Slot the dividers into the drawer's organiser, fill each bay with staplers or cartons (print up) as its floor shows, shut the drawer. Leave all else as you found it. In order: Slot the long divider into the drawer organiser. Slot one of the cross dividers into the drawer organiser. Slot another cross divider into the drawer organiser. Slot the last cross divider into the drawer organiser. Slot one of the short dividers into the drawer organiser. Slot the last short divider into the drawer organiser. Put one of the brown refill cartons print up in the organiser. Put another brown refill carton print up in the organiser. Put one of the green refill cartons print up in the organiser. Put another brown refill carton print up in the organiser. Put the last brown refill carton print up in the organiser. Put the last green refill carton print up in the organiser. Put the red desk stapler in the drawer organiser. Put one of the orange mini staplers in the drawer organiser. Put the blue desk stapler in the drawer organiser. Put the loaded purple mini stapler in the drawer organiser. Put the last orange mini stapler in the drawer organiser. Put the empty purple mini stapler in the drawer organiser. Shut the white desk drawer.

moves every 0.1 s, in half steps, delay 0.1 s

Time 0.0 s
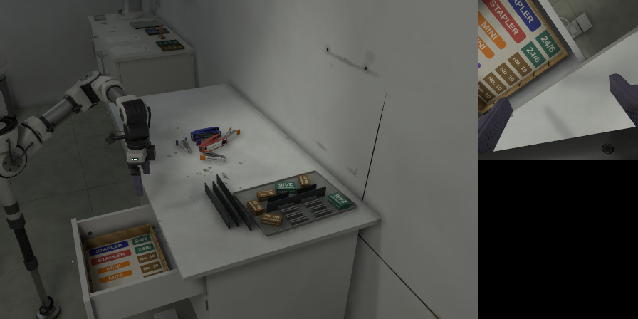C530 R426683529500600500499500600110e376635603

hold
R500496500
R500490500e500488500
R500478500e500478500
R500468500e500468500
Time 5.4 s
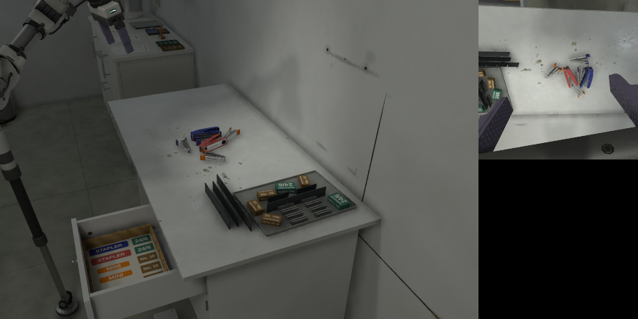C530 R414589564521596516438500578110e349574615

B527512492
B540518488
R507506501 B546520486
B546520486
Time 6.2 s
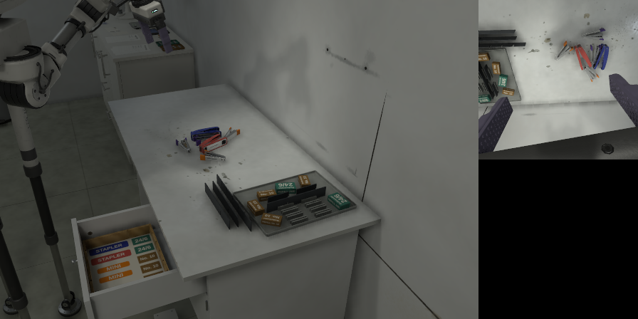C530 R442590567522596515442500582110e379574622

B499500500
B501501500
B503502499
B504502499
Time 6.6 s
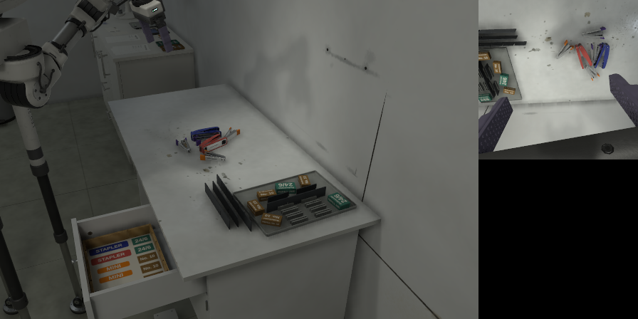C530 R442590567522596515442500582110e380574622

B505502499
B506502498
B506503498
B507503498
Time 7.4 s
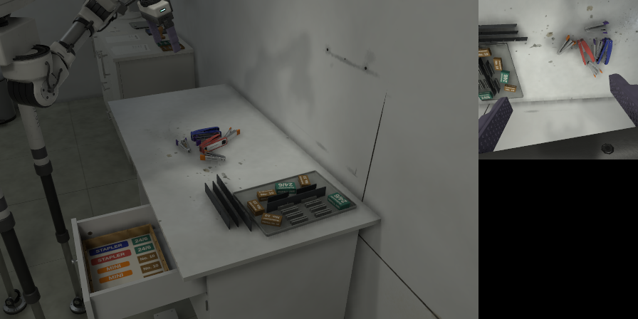C530 R447590567522596515443500582110e386574623

B509504497
B509504497
B510504497
B510505497
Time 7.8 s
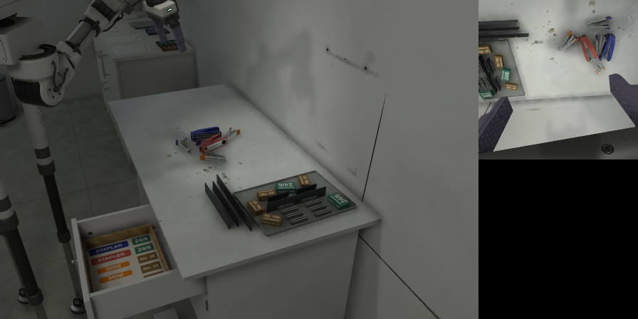C530 R452590568522596515444500583110e391574624

B510505497
B509504497
B509504497
B510504497
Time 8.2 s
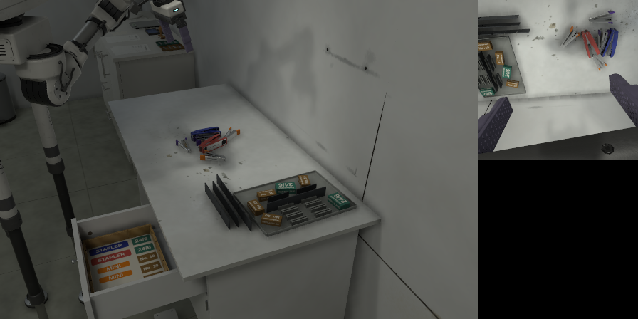C530 R456590568522596514445500583110e396574625

B510504497
B509504497
B508504497
B508504498
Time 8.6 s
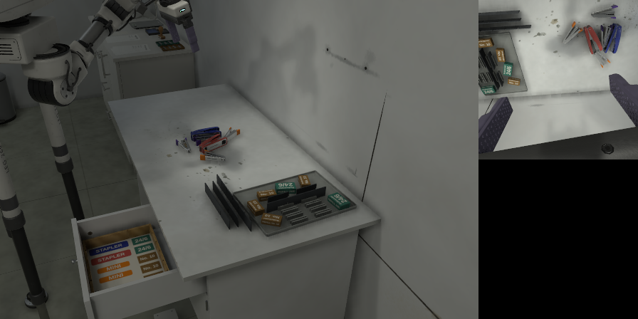C530 R461590568522596514446500584110e401574625

B508504498
B507504498
B506503498
B506502498
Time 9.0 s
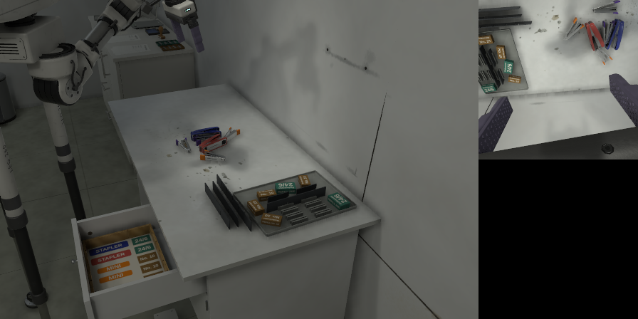C530 R464590568523596514446500584110e404574626

B505502498
B504502499
B504502499
hold
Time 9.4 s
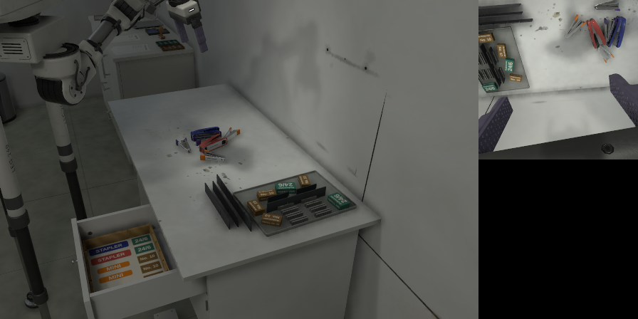C530 R466590568523596514447500585110e407574626

B502501499
hold
hold
hold
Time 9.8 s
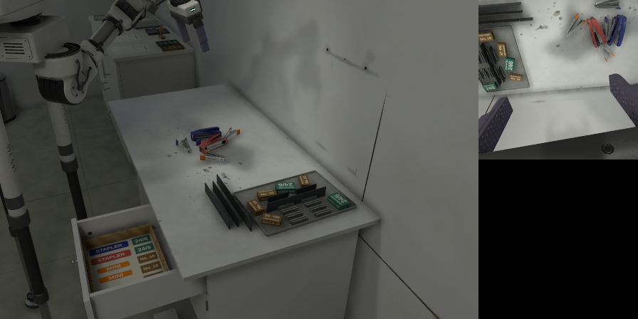C530 R467590568523596514447500585110e408574626

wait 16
B500502500
B501507500
B502514500
B502522501
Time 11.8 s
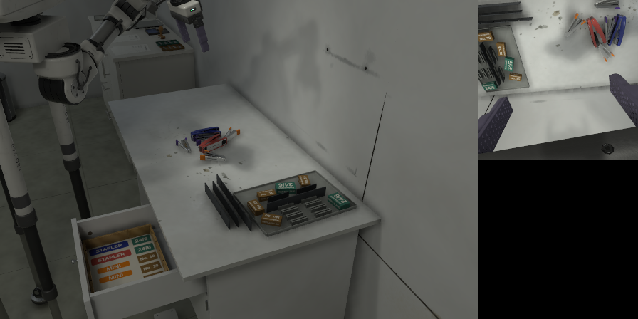C530 R467590569523596514447500585110e408574627

B503529501
B504534501
B504537501
B504538501
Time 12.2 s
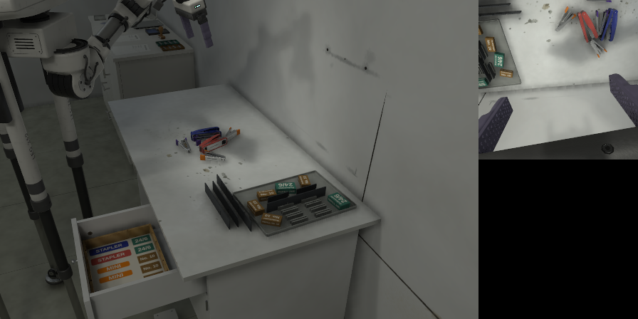C530 R470590581523596514447500585110e411574639

B504538501
B504537501
B504535501
B503530501
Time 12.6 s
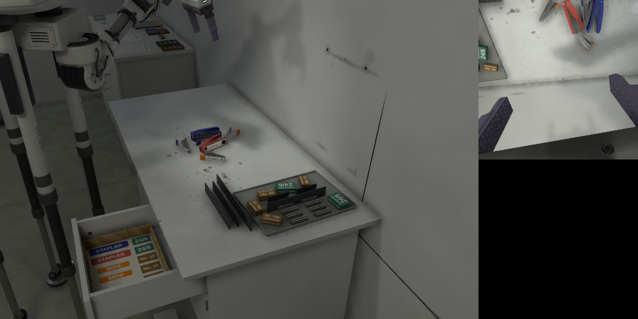C530 R473590598523596514446500584110e414574656

B502524501
B502517500
B501510500
hold
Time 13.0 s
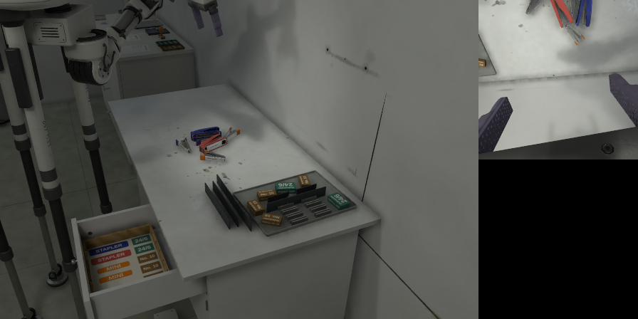C530 R475590609523596514446500584110e416574667

hold
hold
hold
hold
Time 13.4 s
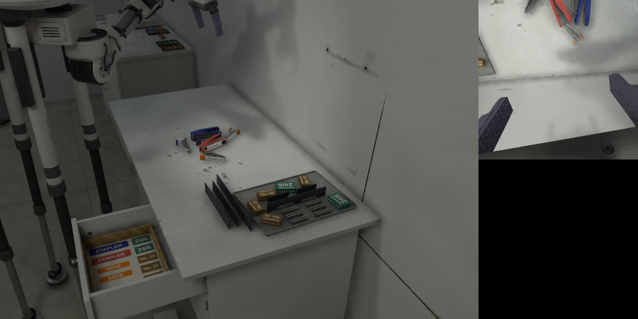C530 R475590610523596514446500584110e416574668

R502526475498488501493
R504554447496476502483
R508574426495468503500
R508584417492464502478
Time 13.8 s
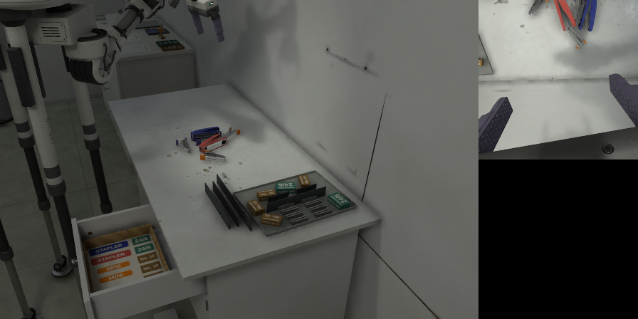C530 R476595605521597515439501579105e418573666

R508590413490462502500
R510590412490462502491
R510590412492460502500e573522453
R507590411492460502490e580536450
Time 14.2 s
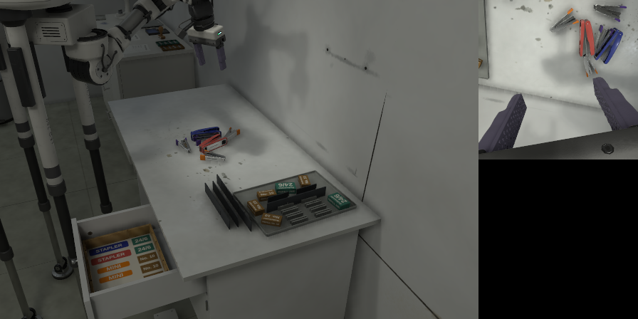C530 R478614586515598514419504559074e430572658

R509592410490462502500
R507590411490462502490
R508590413492460502500e570550441
R510590412492460502491e571566439
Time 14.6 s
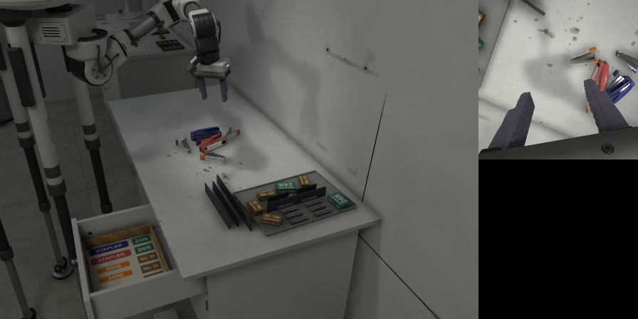C530 R480634567509599512406504533053e446578646

R509590410490460502500e560556435
R509588410490460502490e550548433
R510588412492462502500
R510590412492462502490
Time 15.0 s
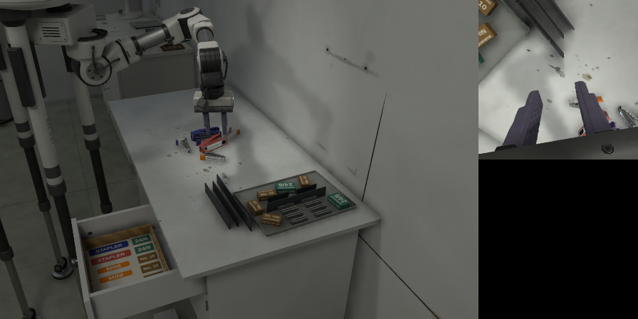C530 R482653548504600508400503503034e459590631

R510590412491460500500
R511588414491460500494
R509576423492466502500
R507560439492474502500
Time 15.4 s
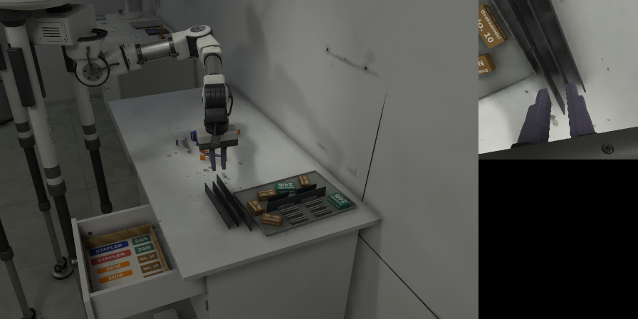C530 R484673529501600503404501473018e467601615

R506532466496486500500
R504510489
hold
hold
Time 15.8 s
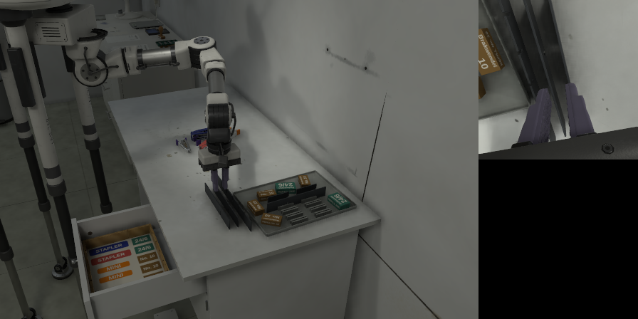C530 R485681521499600501408500462018e469607608

R519506507499498498500
R535514515
R541522516
R538526516
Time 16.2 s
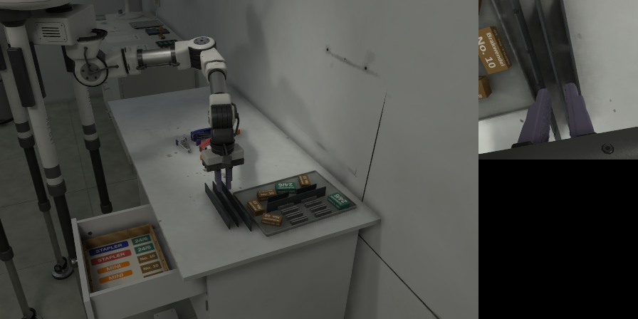C530 R488683522500600500408500461018e469608608

R524532509
R509536505
R500534500
R500528500
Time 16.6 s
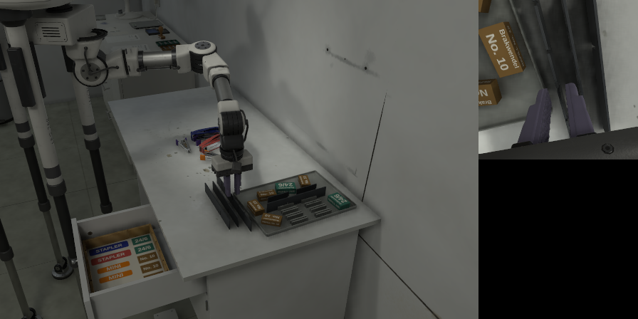C530 R494689524500600500408500461018e469611609

R500516500
hold
hold
R499500498498500501482
hold
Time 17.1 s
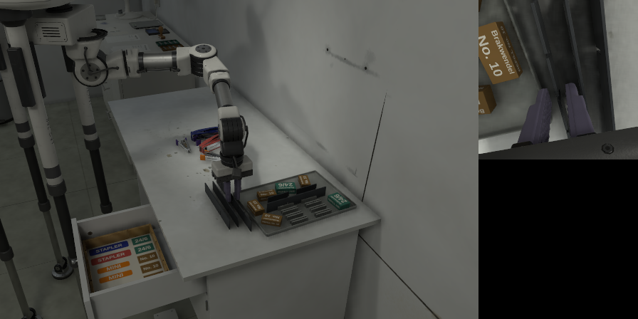C530 R494693524500600500408500461018e469613608

hold
hold
hold
hold
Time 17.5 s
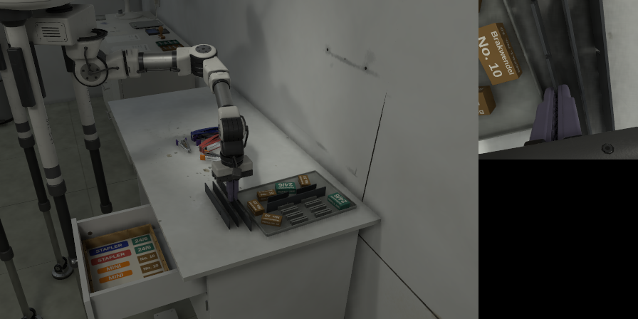C530 R494693524500600499408500461002e469614609

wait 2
R500480500
R496458500
R476442491
R451438481
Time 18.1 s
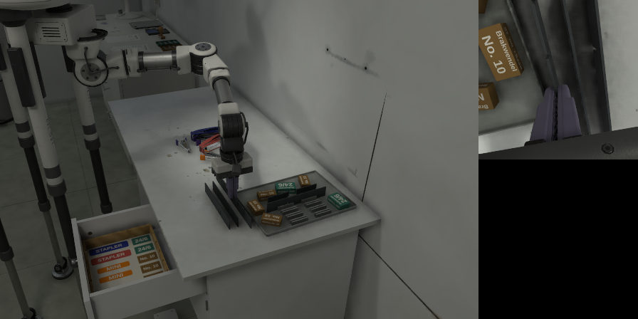C530 R493689524500600499408500461002e469611609

R421452468
R403472461503500501500
R392488457
R391496455
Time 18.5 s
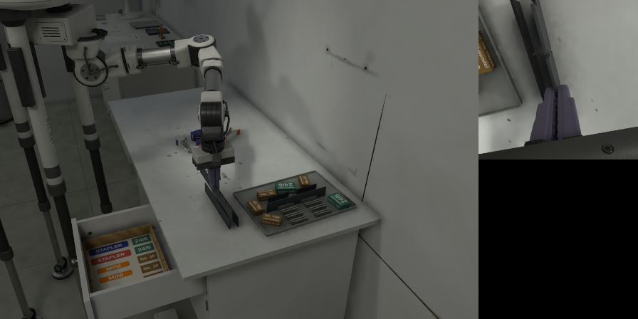C530 R478679518500600500408500461002e469605606

R391498455501500502500
R392498457e502504442
R392498457503500501500
R391498455
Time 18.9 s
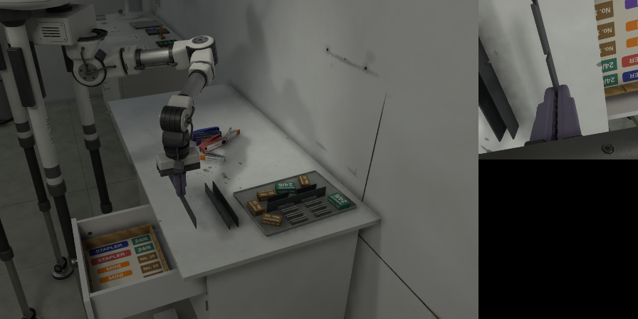C530 R454678508500600501408500461002e470604595

R392502457
R395506458501500502500
R412520466
R434534476
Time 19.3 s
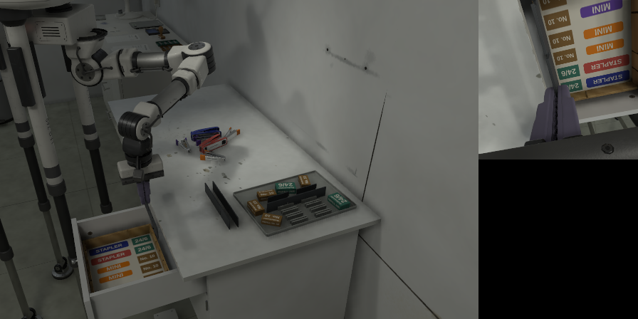C530 R431679499499600503408500461002e468604578

R465540487
R489540496
R500526500
hold
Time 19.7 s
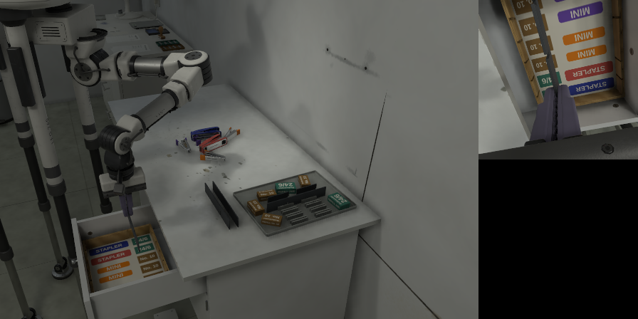C530 R422687496499600503408500461002e467608570

hold
hold
hold
R502526499
R503554501
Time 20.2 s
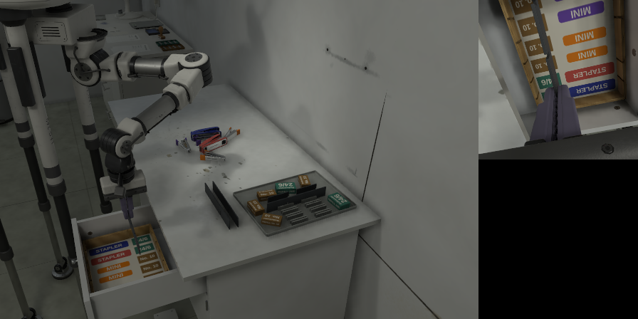C530 R422688496499600503408500461002e467609570

R501572502
R503576501
R503574501
R501568502
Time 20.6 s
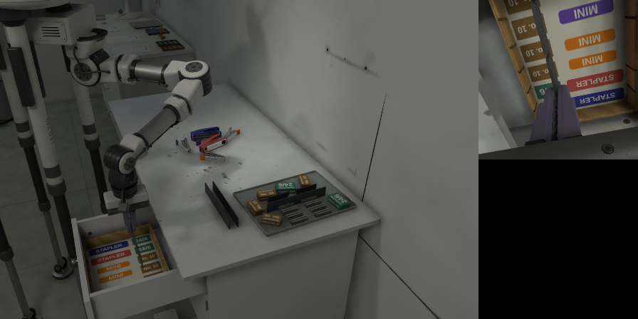C530 R423702496499600503408500461002e466616569

R500558500
R500548500
R501528502
hold
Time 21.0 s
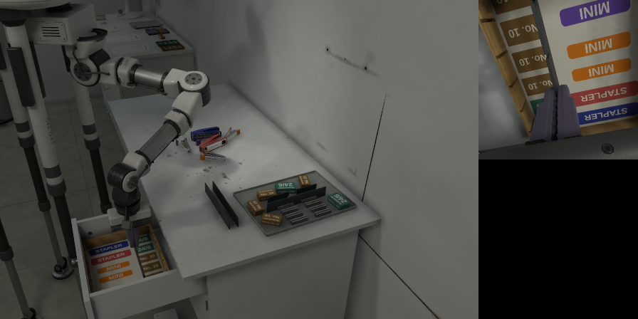C530 R423715496499600503408500461002e465624567

R500500500
hold
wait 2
R502508499
R501516497503500501500
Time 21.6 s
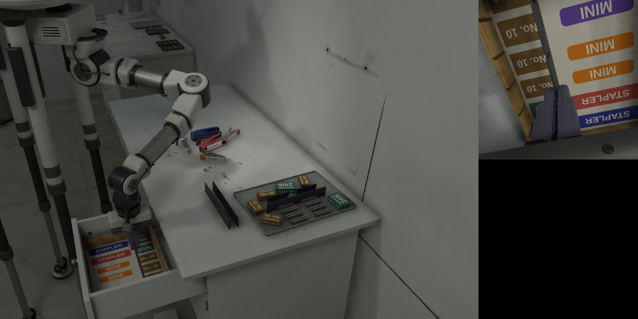C530 R423716496499600503408500461002e465624567

R500514496
R500506496
R501502497
R502502499501500502500
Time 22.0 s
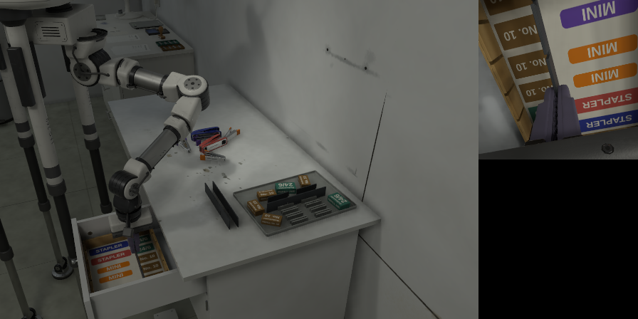C530 R423718495498600504408500461002e465626566

R502502499
hold
hold
R500502500497500499500
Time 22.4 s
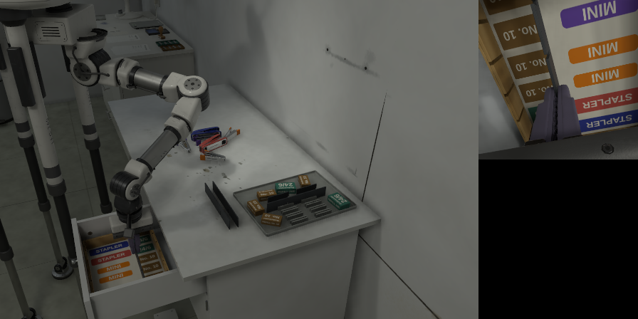C530 R423719495497600504408499461002e465626566

R498506501495500498500
R498508501494500496500
R498508501494500496500
hold
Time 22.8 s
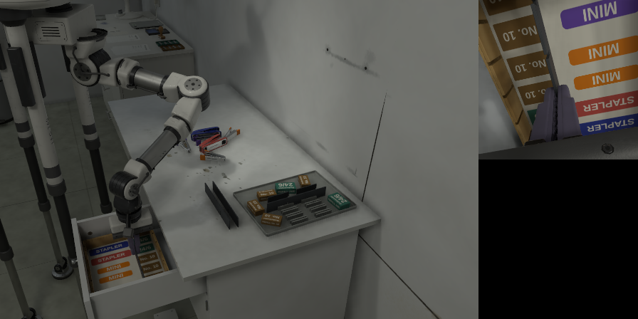C530 R423720495499600501408500461002e465627567

R500502500
hold
hold
R499512503
R498522505
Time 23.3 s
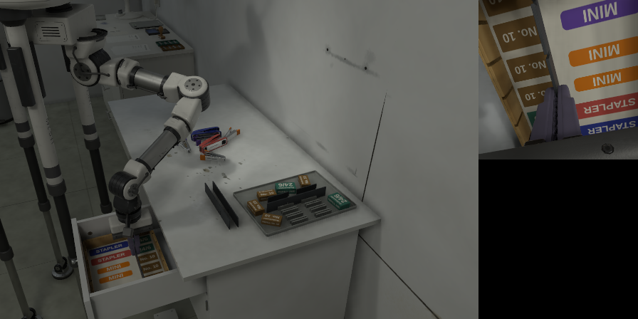C530 R423721495500600500408500461002e465627567

R499526503
R498524501497500499500
R500520500
R500516500500500500500
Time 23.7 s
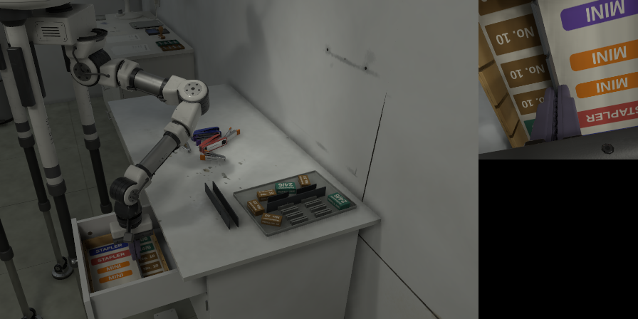C530 R423726496500600499408500460002e464630567

R500510500
hold
hold
R500500500500500500516
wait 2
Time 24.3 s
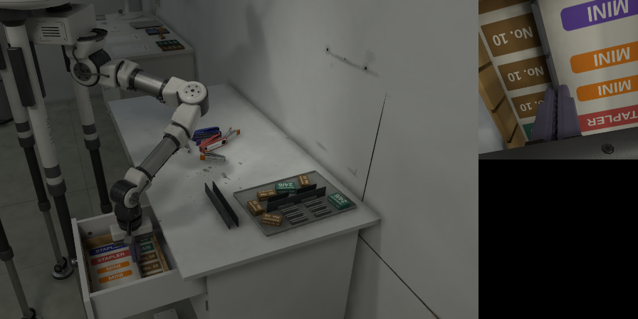C530 R423728496500600499408500460002e464631566

hold
hold
hold
R500488500
